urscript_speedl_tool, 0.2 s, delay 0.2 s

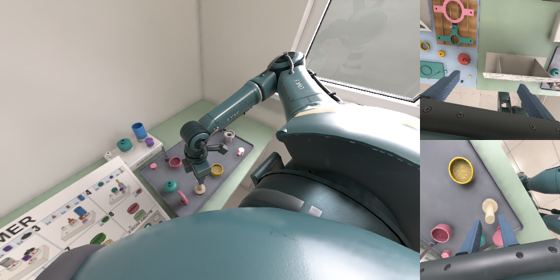R -41 461 262, -1 100 0, 46 0 -89, 32. L -547 144 -32, 0 100 0, 73 0 68, 110. Base. Head -43 46. Camera 578, 0 72 70, 100 0 0

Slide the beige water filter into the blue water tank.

speedl(in_tool([-0.001, 0.004, 0.025, 0.00, 0.00, 0.00]), a=5) # right
rq_move(181) # right
speedl(in_tool([0.000, 0.000, 0.000, 0.00, 0.00, 0.00]), a=5) # left
rq_move(0) # left
set_base([0.000, 0.000, 0.00])
set_head([0.00, 0.00])
